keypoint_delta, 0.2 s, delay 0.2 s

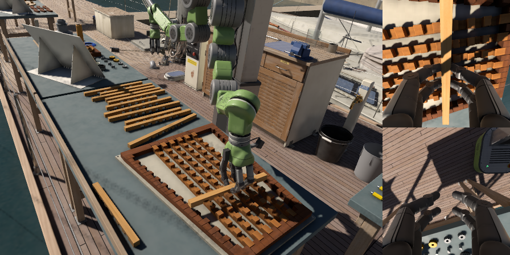R -207 547 1834, 0 100 0, 28 0 -96, 23, tips 18 -19 146, 18 19 146, -18 19 146, -18 -19 146. L 175 570 612, 7 99 -10, 45 -12 -88, 11, tips 19 13 146, 18 -14 146, -18 -14 146, -18 14 146. Base. Camera 633, 4 52 85, 100 -7 0

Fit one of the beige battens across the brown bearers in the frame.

R500500500502499495500499504t500500501i500500500m500500500r500500500 L549506472504501510509499488t500475485i500537477m500537476r500464478 B500500500
